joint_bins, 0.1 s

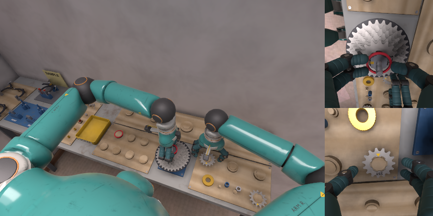R joints 70 61 -64 117 81 -86 -20, 394 -178 36, 0 3 -100, 0 100 3, 76, tips 0 -46 145, 12 47 147, -12 47 147. L joints 93 27 -69 109 -94 92 100, 338 -48 109, 4 -3 -100, 100 -1 4, 34, tips 0 27 130, 12 -24 130, -12 -24 131. Torso joints 481. Base. Camera 13 -206 749, 59 31 -74, 36 -93 -10

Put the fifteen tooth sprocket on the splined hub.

126 127 127 127 125 130 128 148 128 124 128 128 128 128 128 129 127 127 128 128 129 127 128 128 39 128 128 128 128 128 128 128 128 128 128 128 128 128
